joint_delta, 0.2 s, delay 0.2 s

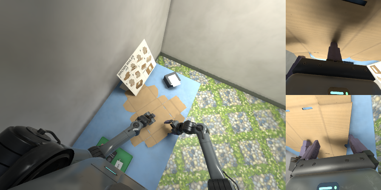R joints 23 23 -47 63 -61 -27 -66, 384 -126 842, -11 37 -92, -37 -88 -31, 94. L joints -11 -9 -16 73 5 -32 -18, 404 31 820, 50 -23 -83, 43 90 1, 0. Torso joints 665. Base. Camera 209 28 1772, 32 18 -93, 49 -87 0

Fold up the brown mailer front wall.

R491520533527474566500499 L507499503471496506503501 T499 B500500500
